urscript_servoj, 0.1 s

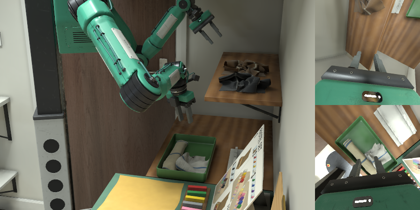R joints 32 52 -69 124 36 -78 31, 427 -211 981, 23 5 -97, 59 -80 10, 40. L joints 31 8 -20 117 18 -101 -77, 625 108 1233, 61 -25 -75, -72 21 -66, 40. Torso joints 882. Base. Camera 113 -1744 1629, 12 93 -35, 99 -13 -1
servoj([0.5614, 0.9030, -1.2058, 2.1567, 0.6244, -1.3642, 0.5471]) # right
rq_move(161) # right
servoj([0.5403, 0.1366, -0.3511, 2.0500, 0.3188, -1.7542, -1.3427]) # left
rq_move(162) # left
set_torso([0.882])
set_base([0.000, 0.000, 0.0000])

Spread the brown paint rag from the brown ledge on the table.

servoj([0.5732, 0.9051, -1.1857, 2.2574, 0.5442, -1.4297, 0.6255]) # right
servoj([0.5491, 0.0860, -0.3495, 2.0259, 0.3042, -1.7895, -1.3145]) # left
set_base([0.000, 0.000, 0.0003])
